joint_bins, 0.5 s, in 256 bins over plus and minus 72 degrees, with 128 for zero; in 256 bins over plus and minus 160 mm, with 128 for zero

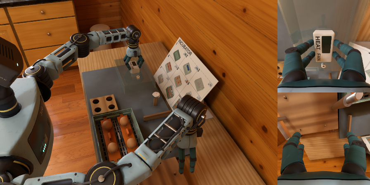R joints 98 11 -80 48 88 -104 -52, 595 -100 226, 0 0 -100, 0 100 0, 112, tips 19 -66 131, 19 66 131, -19 66 131, -19 -66 131. L joints 97 61 -108 41 -79 84 -12, 502 604 105, 1 1 -100, 99 17 1, 45, tips 19 30 131, 19 -31 131, -19 -31 131, -19 31 131. Torso joints 628. Base. Camera 388 -524 925, 9 73 -68, 99 -12 0

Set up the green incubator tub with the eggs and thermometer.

128 127 128 127 128 128 128 255 128 128 128 128 128 128 128 128 128 128 128 128 127 127 128 126 129 128 127 61 128 113 122 128 152 117 128 152 117 128 104 117 128 128 128 128
